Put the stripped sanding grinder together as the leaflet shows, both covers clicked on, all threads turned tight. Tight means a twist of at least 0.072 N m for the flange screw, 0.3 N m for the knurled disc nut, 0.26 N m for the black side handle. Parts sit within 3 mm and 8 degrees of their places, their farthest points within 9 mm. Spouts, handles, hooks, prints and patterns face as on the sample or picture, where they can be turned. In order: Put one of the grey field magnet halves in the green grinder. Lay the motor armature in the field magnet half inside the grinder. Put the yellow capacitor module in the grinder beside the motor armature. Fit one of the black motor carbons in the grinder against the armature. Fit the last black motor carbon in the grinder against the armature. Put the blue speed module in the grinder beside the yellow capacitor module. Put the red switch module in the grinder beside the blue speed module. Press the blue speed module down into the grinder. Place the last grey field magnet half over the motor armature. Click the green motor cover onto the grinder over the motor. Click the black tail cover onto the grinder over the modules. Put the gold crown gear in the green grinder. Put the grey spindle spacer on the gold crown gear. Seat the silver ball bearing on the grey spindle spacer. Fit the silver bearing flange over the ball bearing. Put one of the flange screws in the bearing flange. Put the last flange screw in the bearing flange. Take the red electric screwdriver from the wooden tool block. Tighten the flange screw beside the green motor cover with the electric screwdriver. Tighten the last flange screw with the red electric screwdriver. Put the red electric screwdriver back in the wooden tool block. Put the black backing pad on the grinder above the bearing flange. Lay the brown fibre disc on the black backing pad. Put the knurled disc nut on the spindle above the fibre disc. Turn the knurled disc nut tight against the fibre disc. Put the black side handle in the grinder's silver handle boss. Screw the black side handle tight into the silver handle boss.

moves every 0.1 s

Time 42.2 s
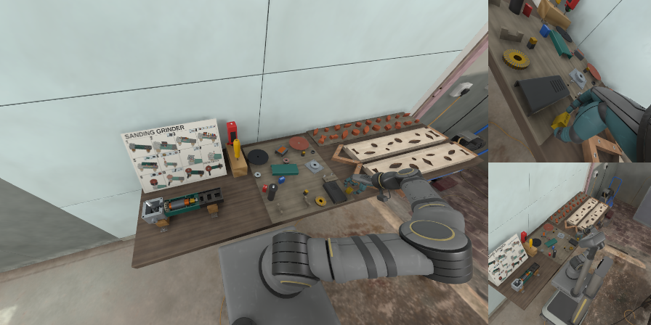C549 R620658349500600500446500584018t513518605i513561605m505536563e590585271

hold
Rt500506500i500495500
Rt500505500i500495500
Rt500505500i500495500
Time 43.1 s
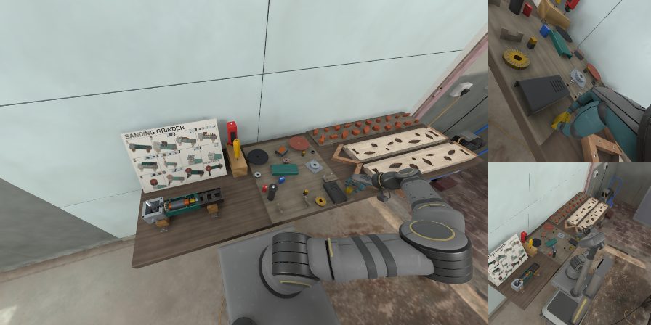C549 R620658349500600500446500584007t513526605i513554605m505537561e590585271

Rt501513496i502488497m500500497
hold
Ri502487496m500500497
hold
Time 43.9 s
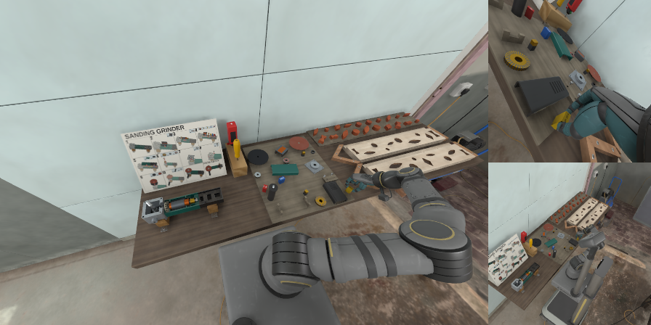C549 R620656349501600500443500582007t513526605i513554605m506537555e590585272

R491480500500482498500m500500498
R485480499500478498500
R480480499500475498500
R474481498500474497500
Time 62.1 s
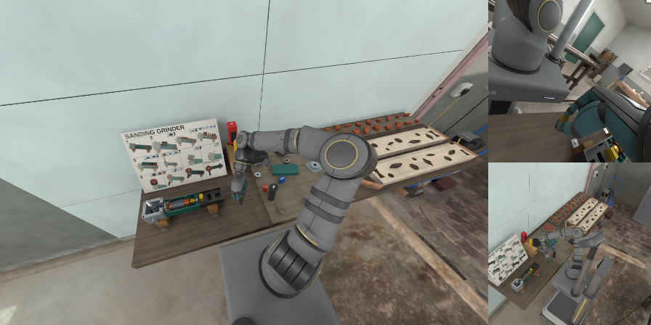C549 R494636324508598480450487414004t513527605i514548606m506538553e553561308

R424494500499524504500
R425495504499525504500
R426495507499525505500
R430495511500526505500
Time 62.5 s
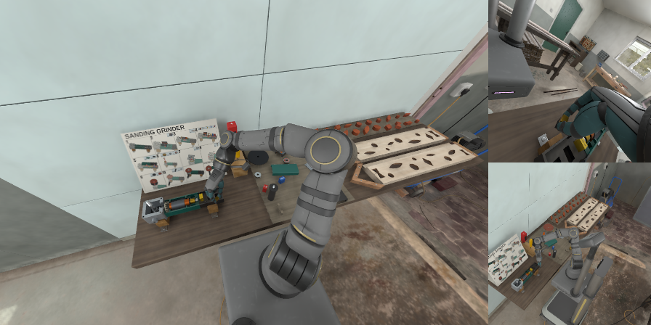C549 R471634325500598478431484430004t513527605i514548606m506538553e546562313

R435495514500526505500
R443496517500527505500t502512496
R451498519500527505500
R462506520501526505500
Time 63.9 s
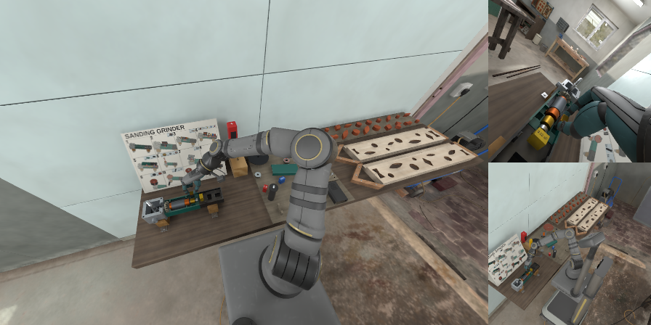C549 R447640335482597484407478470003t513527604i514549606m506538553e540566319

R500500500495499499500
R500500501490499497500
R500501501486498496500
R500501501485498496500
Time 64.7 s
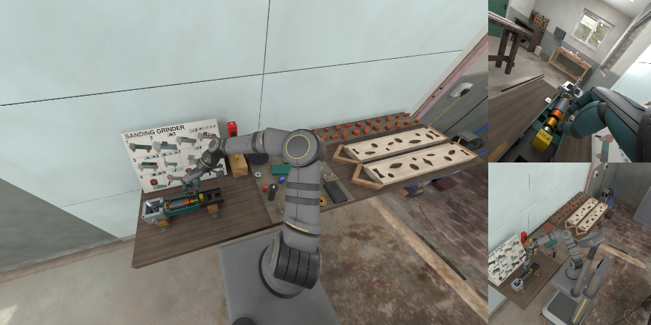C549 R447642335487594467407477471003t513527604i514549606m506538553e537570324

R500506504
R500506503
R502504502
R503503501500500499500
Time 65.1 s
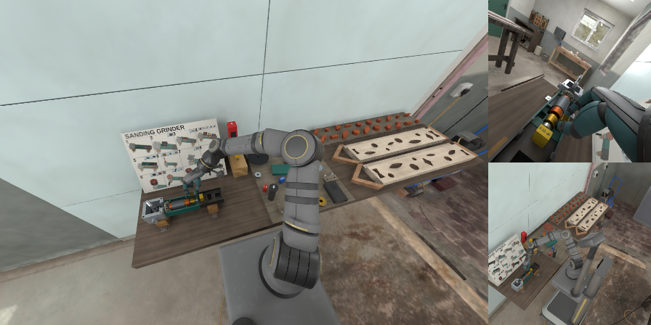C549 R447643336487593467407477471003t513528604i514549606m506538553e536572325

R501503500501501494500
R498503500501502488500
R495504500500502483500
R494505501499502481500
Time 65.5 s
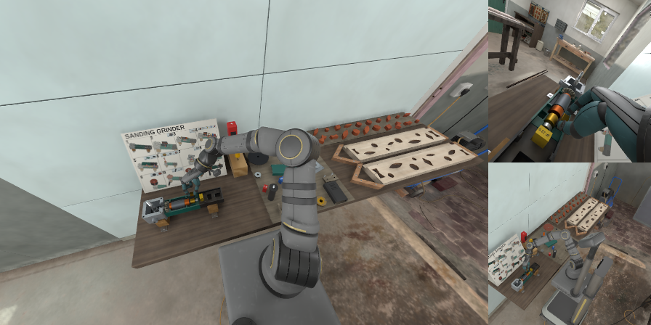C549 R447643336497594467405487472003t514528604i514550606m506538553e533570324

R495507500498502483500t501509497
R496508500498501488500
R498508499
hold
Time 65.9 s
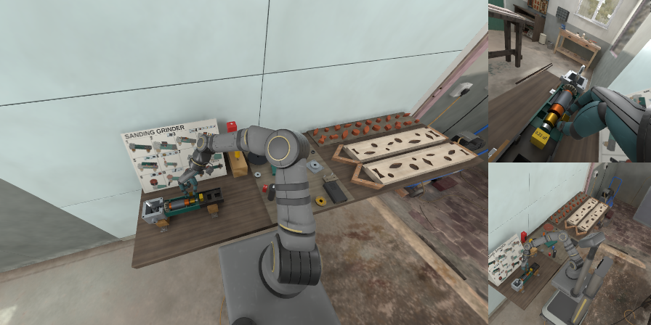C549 R445644336508593465404499474003t514527604i514548605m506538553e526569323

hold
hold
R500500500500500500500
hold
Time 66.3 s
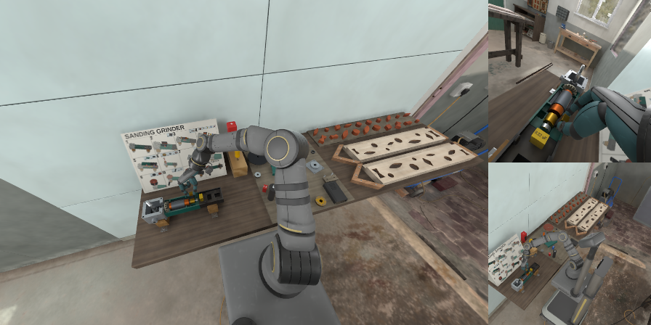C549 R445644336509593465403499474004t514527604i514548605m506538553e525569323

hold
R500501500
hold
R500500500
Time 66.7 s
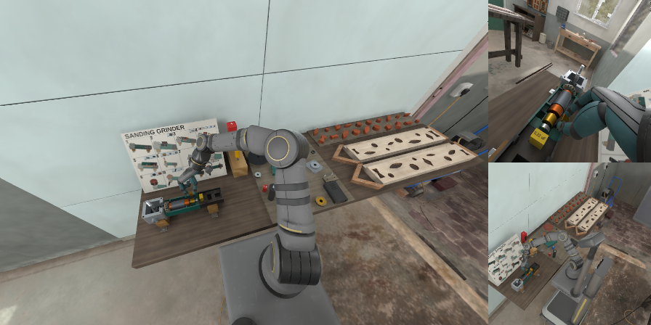C549 R445644336508593465403499474004t514526604i514548605m506538553e525569323

hold
hold
hold
R500500500
hold
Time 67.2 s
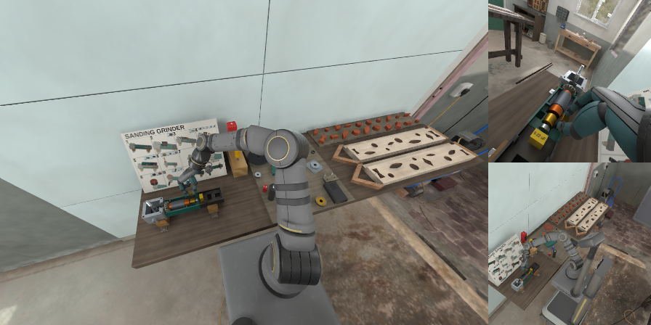C549 R445644336508593465403499474004t514526604i514548605m506538553e525569323

hold
R501500500
Rt500510498i501491497
Rt500504499i500496499
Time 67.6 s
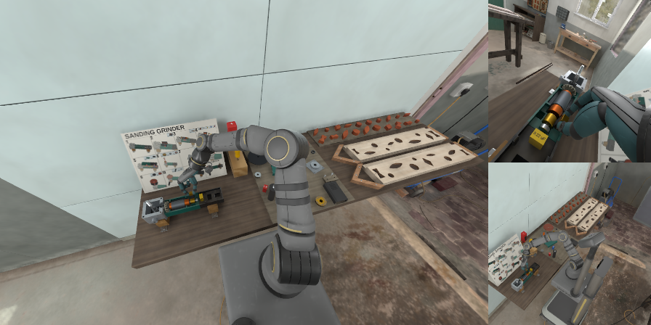C549 R445644336509593465403499474004t514526604i514548605m506538553e525569323

Rt500499500i500501500
hold
Rt500498500i500502500
Rt500498500i500502500
Rt500496500i500505500
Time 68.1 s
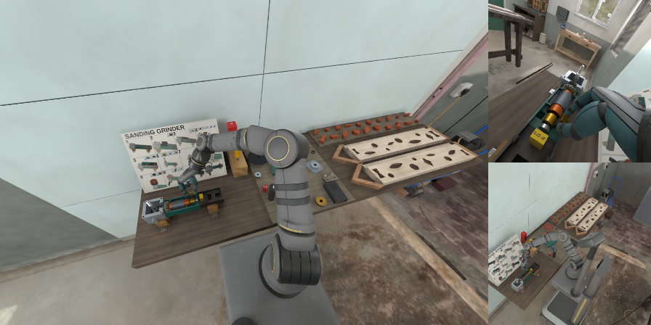C549 R445644336509593465403499474007t514524604i513550606m506538553e526569323

Rt500496500i500506500m500500502
Rt499498500i499505500m500499506
Rt499501500m499500506
Rt499501500m499500505
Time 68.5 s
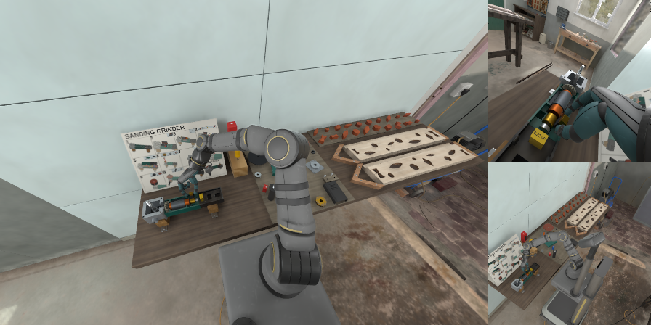C549 R445644336509593465403499474013t513521604i513556606m506537557e526569323

Rm500501503
Rm500500502
Rm500500502
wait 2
R502502499501499498500m500500501
R503504498502499496500
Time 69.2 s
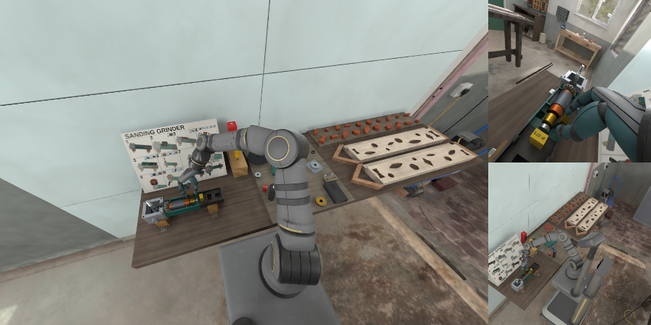C549 R446644336509593465404499474013t513522604i513557606m505537561e525569323

R503504498502498496500
Rm500500501
hold
hold
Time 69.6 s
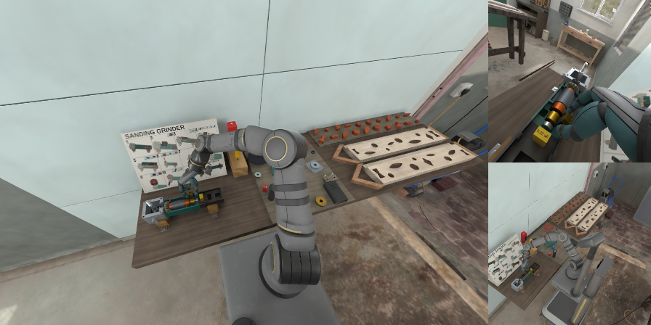C549 R446645336513594467404503472012t513522604i513557606m505537562e524568322

hold
Rt500505500i500493500
hold
Ri501493500
Rt500504500i501493500
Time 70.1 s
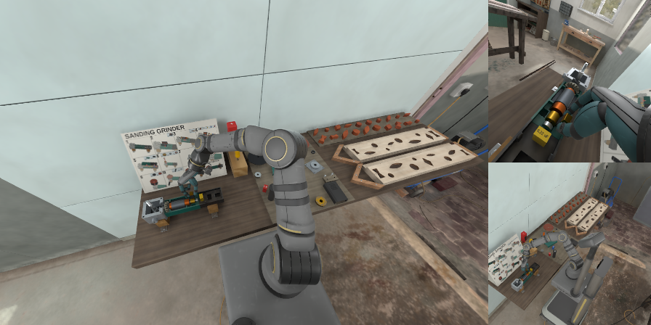C549 R446645336513594467404503472006t513526604i513551606m505537562e524568322

Rt500504500i500498499
Rt501503499i501495498
Rt501507498i502491497m500500498
Rt501510496i502487495m500500497
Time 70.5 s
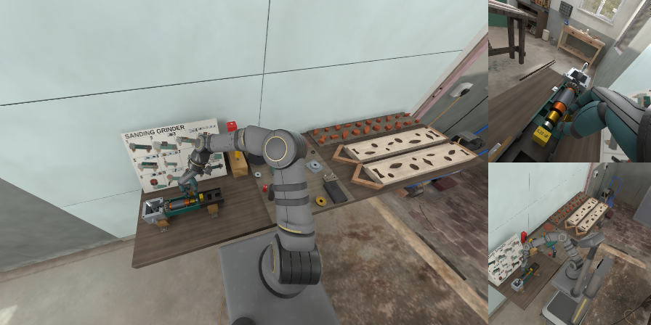C549 R446645336513594467404503472004t513527605i513550606m505537562e524568322

R501499500i502488496
Rt501511497i502487496m500500497
Ri502488496
Rm500500497
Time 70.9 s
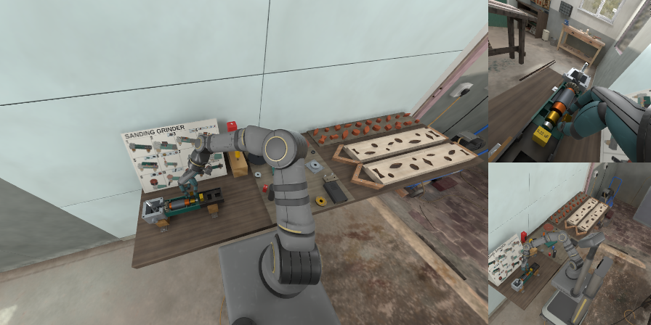C549 R446645336513594467404503472003t512527604i514548606m505537558e524568322

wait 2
Rm500500498
hold
R502500500
Rm500500498
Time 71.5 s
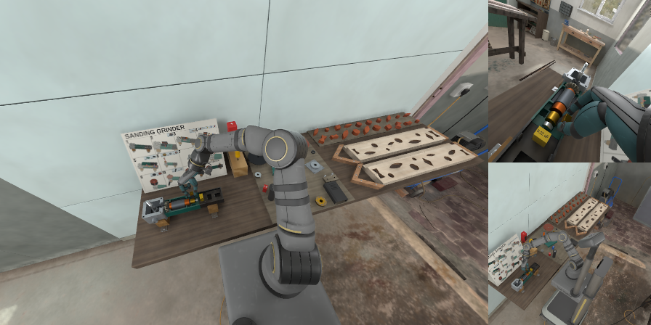C549 R446645336513594467404503472003t512527604i513548606m505537555e524568322

hold
hold
R502501498502500502500
R503501496504500504500
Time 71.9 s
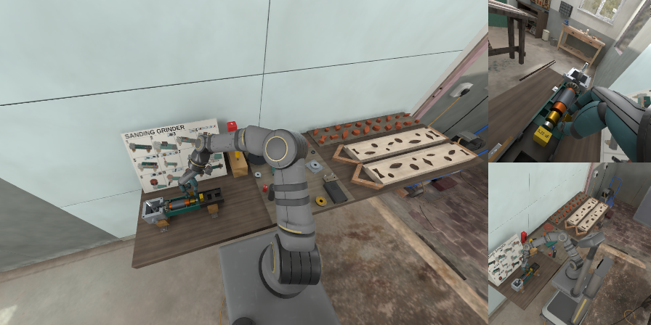C549 R446645335512594467404503472003t512527604i513548606m505537554e525568322

R504500495508500509500
R505499495512500514500
R505498495515500517500
R505498495517500519500
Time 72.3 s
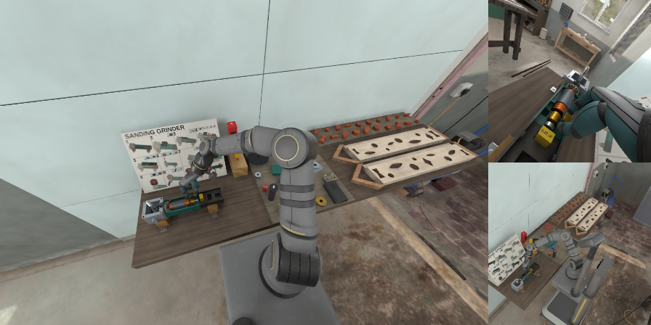C549 R447645334501597477404495472003t513527604i513548606m505537554e530565320

R505498495517501519500
R504498496516501517500
R504498497513501514500
R503498498510500511500
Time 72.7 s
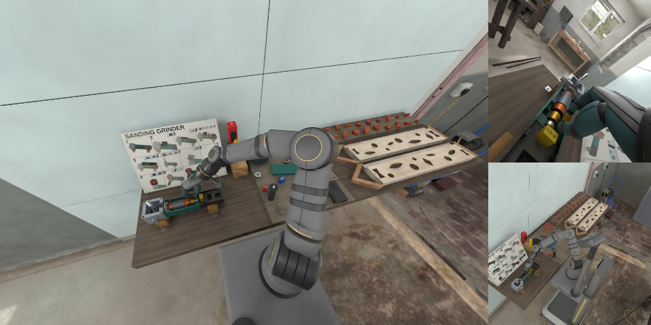C549 R447644334483598494406482471003t513527604i513548606m505537554e540564317

Rt503511497i502489496m500501499
hold
hold
hold
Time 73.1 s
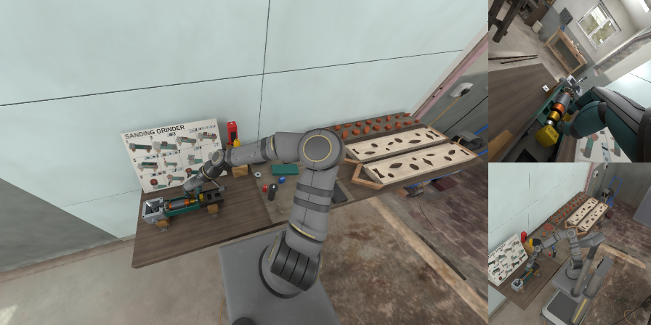C549 R448644333477597499407478470004t514527605i514548606m505538553e544565317

Rt501512496
hold
hold
R499497502500501499500
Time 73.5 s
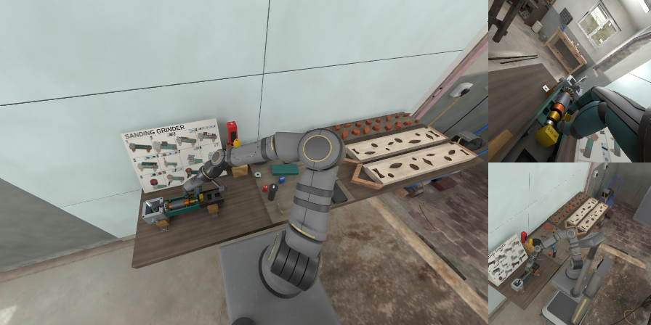C549 R448644333477597499407478469004t514527604i514549606m505538553e544565317

R499494503500501498500
R498492504500501497500
R498492503499501497500
hold
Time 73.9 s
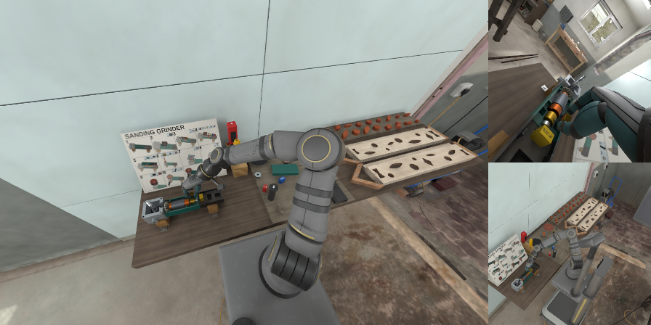C549 R447642334480598499406481470004t514527604i514549606m505538553e542563316

hold
R500498501500500499500
hold
hold
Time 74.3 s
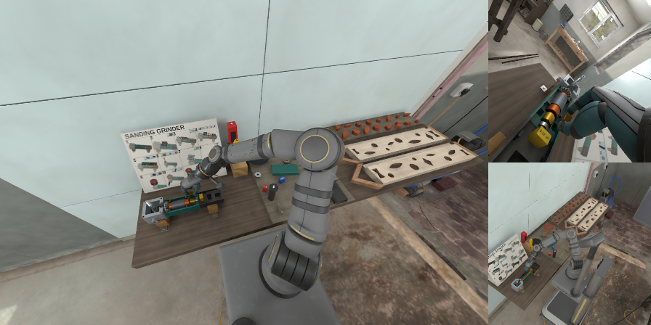C549 R447641334481598499406482471004t514527604i514549606m505538553e541562315

hold
R501504501498501500500
R501508502496502499500
R500509503
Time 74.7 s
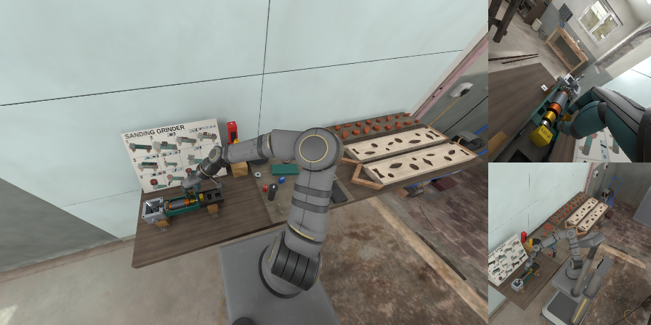C549 R447643335482598497406482472004t514527604i514549606m505538553e541563316

R499507504
R499506504
R500506503
R502504502
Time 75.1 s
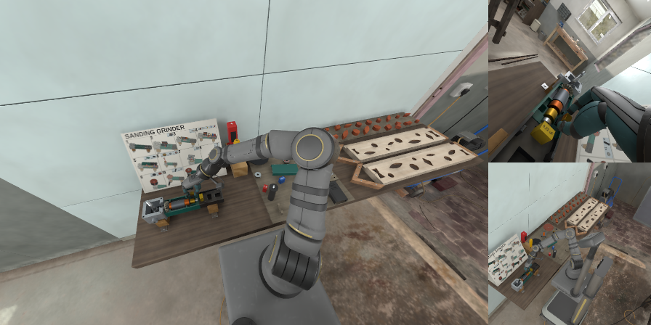C549 R447645336482598496405482473004t514527604i514549606m505538553e540564318

R503503502500500499500
R502503501501501494500
R499503501501502488500
R496503501500502483500
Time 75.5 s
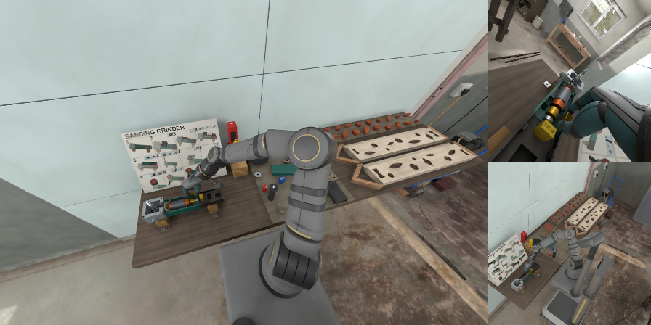C549 R447646336488599497404488474003t514528604i513550606m505538553e538563317

R494504501499502481500t500510497i502487495
R495503501498502484500
R496503501498502489500
hold
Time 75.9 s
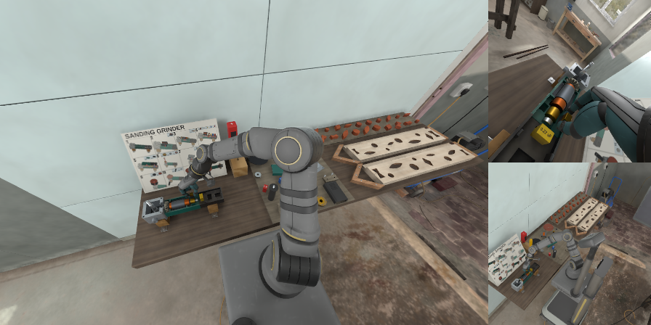C549 R446647336504600495403503476003t514528604i514549606m505538553e528560314

hold
hold
R500501501500500499500
hold
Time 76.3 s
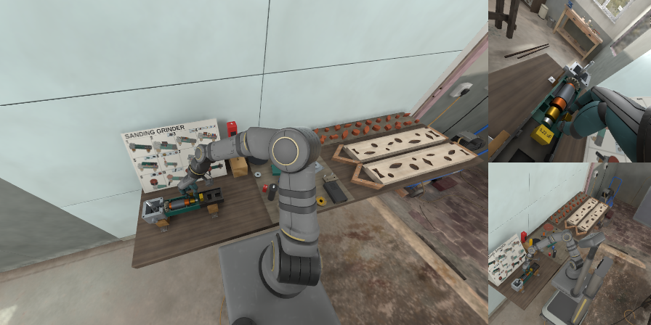C549 R446647336506600494403504476003t514528604i514549606m505538553e526560314

hold
hold
Rt500508498i501491497
Rt500503499i500497499
Rt500499500i500501500
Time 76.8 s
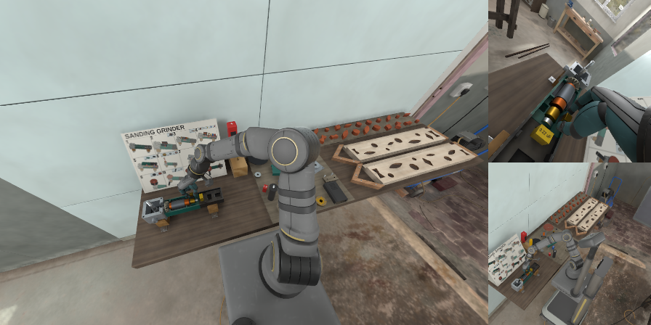C549 R446647336506600494403505476005t514526604i513550606m505538553e526560314

Rt500499500i500501500
Rt500498500i500502500
Rt500498500i500502500
Rt500495500i500507500m500500501
Rm500501503
Rt499498500i499506499m500499504
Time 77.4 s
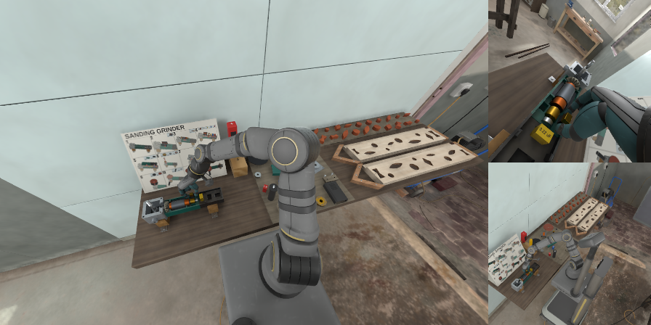C549 R446647336506600494403505476012t514522604i514554605m505538554e526560314

Rm500498506
Rm500499504
Ri499505501m500500503
Rt500502500m500500504
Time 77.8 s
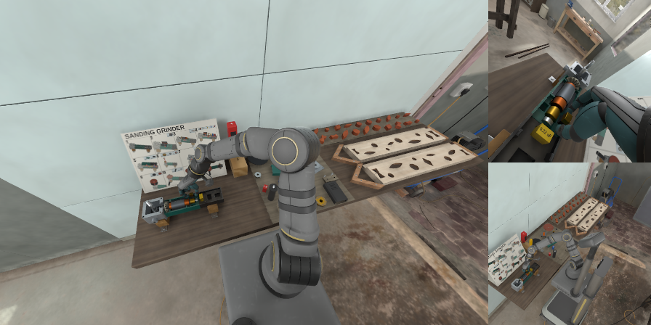C549 R446647336506600494403505476012t513522604i513555604m506537559e526560314

Rt500506499i500499500m500499502
Rt501510498i501494499m500500499
Rt500499500i500502501m500500501
Ri499503501
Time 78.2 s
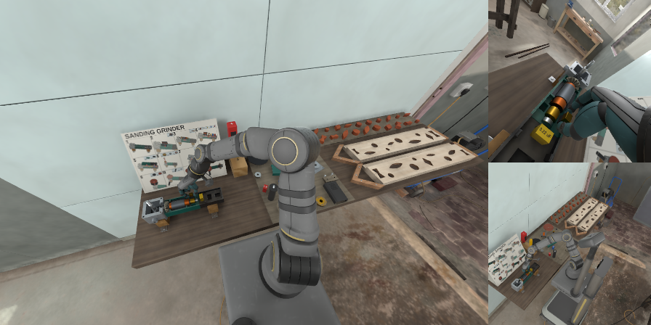C549 R446647336506600494403505476007t513526604i514554605m506537561e526560314

R501498500t499494501
R501489500
R505480502502501501500t500497500i500505500
R519473510505502502500t500498500i500505500
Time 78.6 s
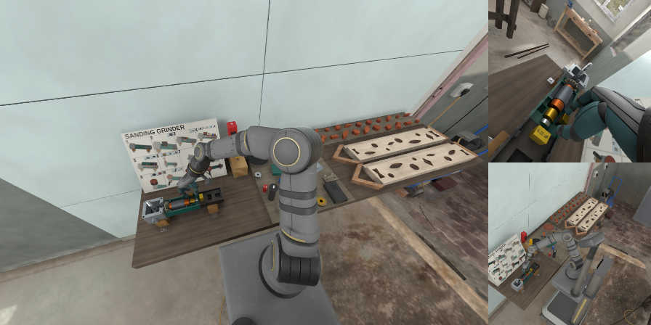C549 R446644336506600495403504476014t513521604i513558605m506537562e527559313

R537474518509503503500i500502500
R553480527510503503500
R564489532510502503500
R569497534509502502500
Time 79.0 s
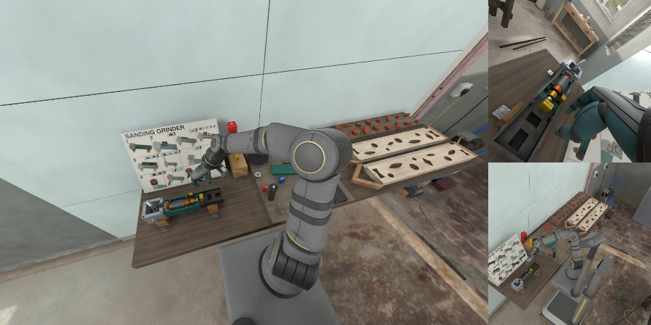C549 R461638344502600505402503480015t512520604i513559605m506537562e535553304

R571502535508502502500
R571504535507502502500
R570505536506502501500
R570506536506502501500
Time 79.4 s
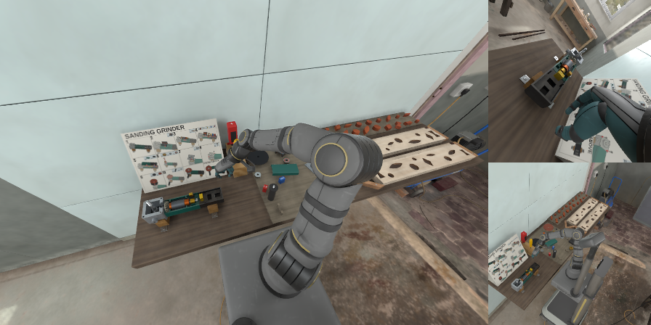C549 R482639355500599513402503482015t512520604i513559605m506537562e544553300

R570507536505502501500
R570508536505502501500
R571508536505501501500
R570509536505501501500
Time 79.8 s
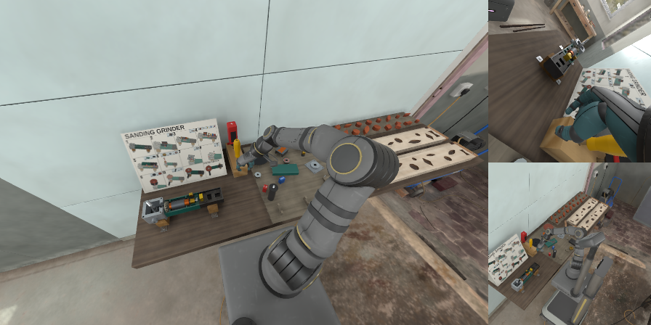C549 R503641366499598518401502484015t512520604i513559605m506537562e553556301

R570509536506501501500
R570509536505502501500
R570509536505502501500
R570509536505502501500
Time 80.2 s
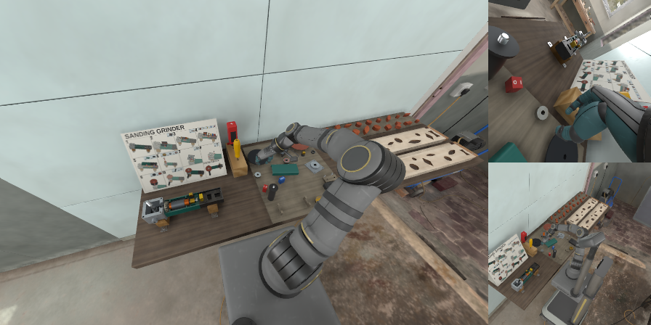C549 R524644377498597523401501485015t512520604i513559605m506537562e561562303

R570509536506502500500
R570509536506502500500
R570509536506502500500
R570509536506502501500
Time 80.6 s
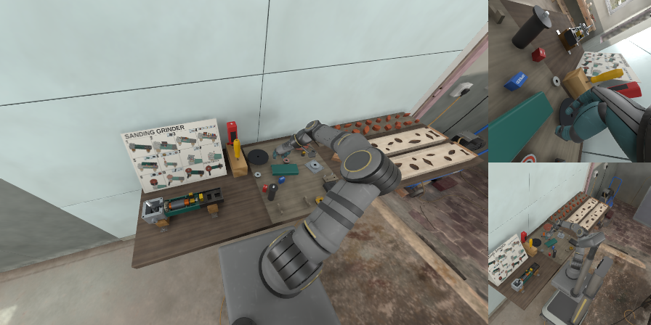C549 R545646388497596529401501487015t512520604i513559605m506537562e569571307

R569508535507502501500
R569508536507502501500
R569508535508502501500
R566507534509503501500
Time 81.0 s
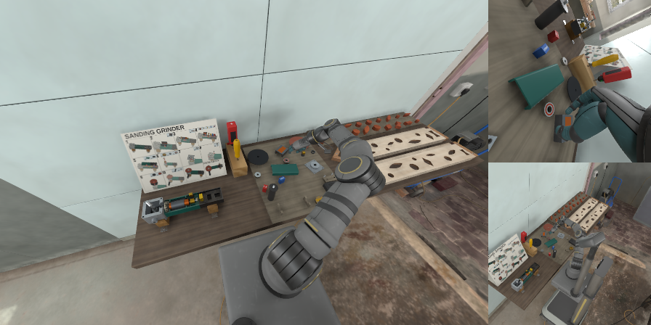C549 R566649399496593536401500489015t512520604i513559605m506537562e573584313

R560508530510503501500
R546510523510503501500
R532513515509503501500
R518510508
